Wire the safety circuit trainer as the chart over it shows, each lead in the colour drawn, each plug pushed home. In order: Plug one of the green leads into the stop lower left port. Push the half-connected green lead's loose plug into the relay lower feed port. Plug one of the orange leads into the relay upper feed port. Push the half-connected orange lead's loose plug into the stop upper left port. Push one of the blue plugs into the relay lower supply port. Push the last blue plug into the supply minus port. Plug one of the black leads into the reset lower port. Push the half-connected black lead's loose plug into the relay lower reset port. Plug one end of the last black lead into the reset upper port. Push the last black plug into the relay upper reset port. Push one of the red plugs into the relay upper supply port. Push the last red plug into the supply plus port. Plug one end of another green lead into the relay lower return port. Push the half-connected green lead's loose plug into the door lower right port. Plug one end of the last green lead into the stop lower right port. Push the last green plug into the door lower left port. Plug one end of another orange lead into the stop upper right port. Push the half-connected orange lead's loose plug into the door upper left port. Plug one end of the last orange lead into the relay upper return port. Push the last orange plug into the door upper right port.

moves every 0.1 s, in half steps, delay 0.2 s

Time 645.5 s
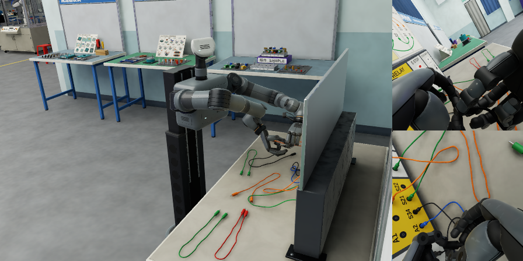C523 R594693645592510463476590464018t517530623i525564624m506566624r487540565e517618618 L599693641475593471534536587000t517467607i525445608m506455563r486457556e606668762

Rt500502501i500496501m500496501
Rt500503500i500496500m500496500
Rt500503501i499494500m500495500
Rt500504500i499494500m500494500
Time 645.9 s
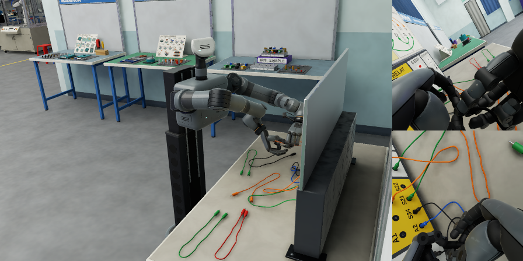C523 R594693645592510463476590464016t517531623i525563625m506563625r487540566e517618618 L599693641475593471534536587000t517467607i525445608m506455563r486457556e606668762

Rt500499500i499494500
Ri500498500m500494500
Ri500499499m500494500
Rm500494500
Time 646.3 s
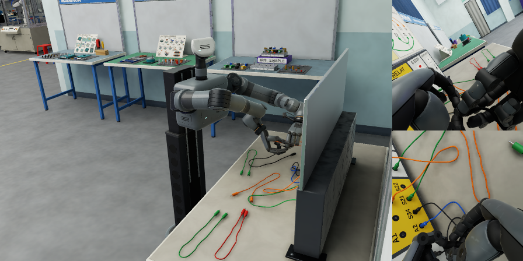C523 R594693645592510463476590464009t517532624i524558626m506557625r487540566e517618618 L599693641475593471534536587000t517467607i525445608m506455563r486457556e606668762

Rm500494500
Rt500504499i500497499m500499499
Rt501516495i499490497m500494496r500500498
Rt502524492i499486495m500491494r500500497
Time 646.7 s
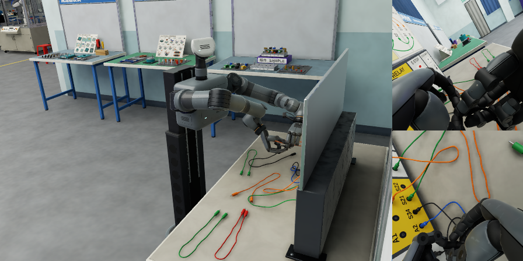C523 R594693645592510463476590465007t517531624i524558625m506550625r487540566e517618618 L599693641475593471534536587000t517467607i525445608m506455563r486457556e606668762

Rt503523492i499486495
Rr500500497 L500500500
Rt503521492r500500497
Ri499485495m500494497
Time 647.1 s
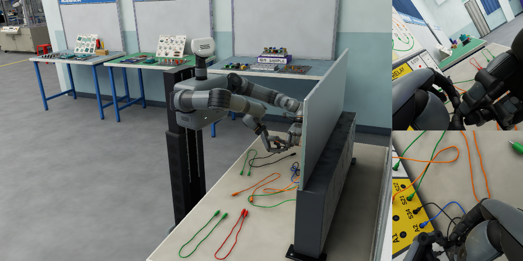C523 R594693645592510463476590465000t516535623i524558625m506546622r487540563e517618618 L599693641475593471534536587000t518467607i525445608m506455563r486457556e606668762

Rr500500497
hold
Rt503522492i499484494m500493496r500501497 Lt503493497
Lt501497499i500504498
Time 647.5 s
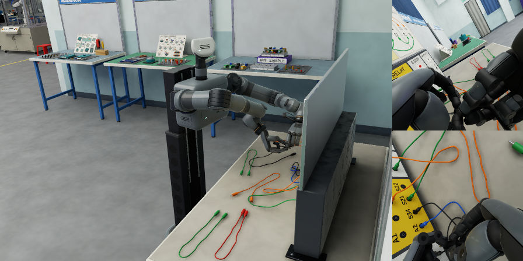C523 R594693645592510463476590465000t516536623i524558626m506545622r487540560e517618618 L599693641475593471534536587000t518467607i525445608m506455563r486457556e606668762

Lt500501500i500499500
Ri499483494r500501499
Lt500501500i500498500
Lt500502500i500498500
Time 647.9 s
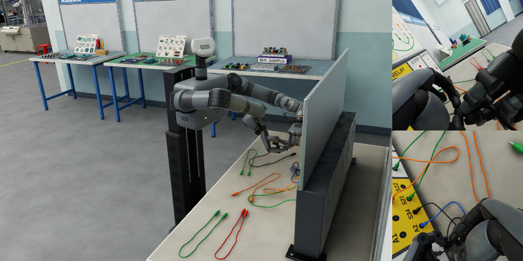C523 R594693645592510463476590465000t516536623i524558626m506545622r487541558e517618618 L599693641475593471534536587002t518468608i525444608m506455563r486457556e606668762

Lt500504501i500495500m500500501
Lt500509499i501490500m500501505r500501505
Lt500508499m500502507r500503506
Lt500503499m500501507r500502508
